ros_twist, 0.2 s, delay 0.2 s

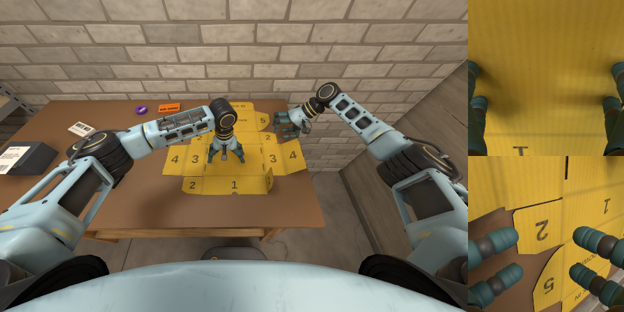R 583 -184 917, 0 62 -78, 0 78 62, 40, tips 19 -28 113, 19 28 112, -19 28 112, -19 -28 113. L 479 31 884, 1 0 -100, 0 100 0, 112, tips 19 66 131, 19 -67 131, -19 -66 131, -19 66 131. Base. Head 0 55. Camera 124 -1 1402, 57 0 -82, 0 -100 0

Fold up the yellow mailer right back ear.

right_twist: {linear: {x: -0.003, y: 0.000, z: -0.013}, angular: {x: 0.00, y: 0.00, z: 0.00}}
right_gripper: {position: 0.041}
right_thumb: {thumb_x: 0.000, thumb_y: 0.000, thumb_z: 0.000}
right_index: {index_x: 0.000, index_y: 0.000, index_z: 0.000}
right_middle: {middle_x: 0.000, middle_y: 0.000, middle_z: 0.000}
right_ring: {ring_x: 0.000, ring_y: 0.000, ring_z: 0.000}
left_twist: {linear: {x: 0.000, y: 0.000, z: 0.000}, angular: {x: 0.00, y: 0.00, z: 0.00}}
left_gripper: {position: 0.112}
left_thumb: {thumb_x: 0.000, thumb_y: 0.000, thumb_z: 0.000}
left_index: {index_x: 0.000, index_y: 0.000, index_z: 0.000}
left_middle: {middle_x: 0.000, middle_y: 0.000, middle_z: 0.000}
left_ring: {ring_x: 0.000, ring_y: 0.000, ring_z: 0.000}
cmd_vel: {linear: {x: 0.000, y: 0.000}, angular: {z: 0.00}}
head: {pan: 0.00, tilt: 0.00}
